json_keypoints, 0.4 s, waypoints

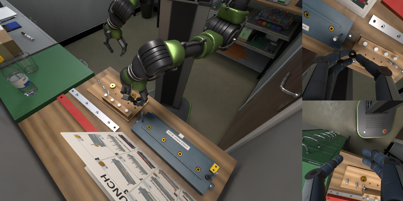R 147 -294 103, 0 0 -100, -5 100 0, 42, tips 0 -30 146, 12 29 147, -12 29 146. L 434 -62 132, 0 -1 -100, 2 -100 1, 9, tips 0 15 146, 12 -15 146, -12 -7 146. Base. Camera 733 97 604, -55 -17 -82, -33 95 2
{"right": {"points": [146.9, -293.8, 222.9, 148.6, -325.3, 103.0, 145.5, -263.2, 102.8], "thumb": [0.0, -30.2, 145.8], "index": [11.5, 29.2, 146.8], "middle": [-11.5, 29.1, 146.2]}, "left": {"points": [434.1, -61.2, 252.4, 434.7, -76.5, 132.5, 434.1, -47.9, 132.2], "thumb": [0.0, 14.8, 145.6], "index": [11.5, -15.3, 146.5], "middle": [-11.5, -6.5, 145.9]}, "base": [0.0, 0.0, 0.000]}

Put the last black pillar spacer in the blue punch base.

{"right": {"points": [147.2, -293.6, 222.9, 148.8, -325.2, 103.1, 145.7, -263.1, 102.7], "thumb": [0.0, -30.1, 145.9], "index": [11.5, 28.9, 146.8], "middle": [-11.5, 29.3, 146.2]}, "left": {"points": [465.2, -22.1, 266.8, 464.7, -35.2, 146.8, 465.3, -8.2, 146.9], "thumb": [0.0, 13.9, 144.5], "index": [11.5, -13.4, 146.5], "middle": [-11.5, -6.4, 146.0]}, "base": [0.0, 0.2, 0.000]}
